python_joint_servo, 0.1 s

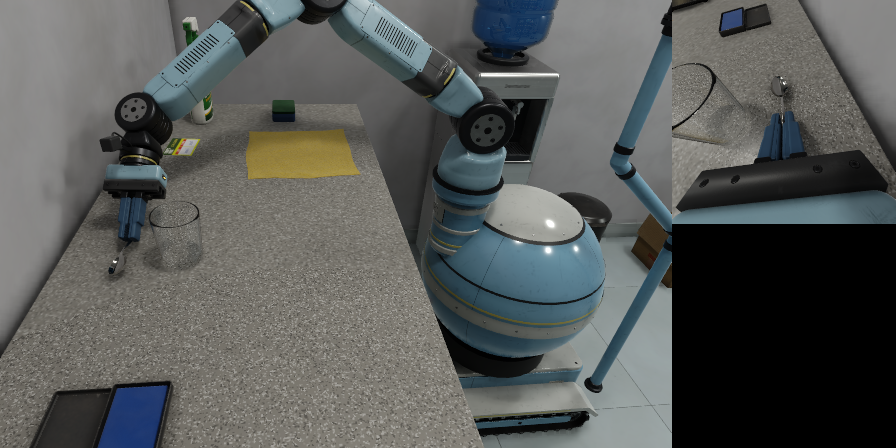R joints 5 51 33 79 37 43 82, 924 365 30, 5 79 -61, 100 -7 0, 6. Camera 645 1060 526, -10 -81 -57, -99 10 4
arm.servo_j([0.086, 0.898, 0.570, 1.384, 0.648, 0.745, 1.423])
arm.gripper.move(0.006)

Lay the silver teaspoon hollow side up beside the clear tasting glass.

arm.servo_j([0.078, 0.904, 0.574, 1.374, 0.631, 0.781, 1.409])
arm.gripper.move(0.004)
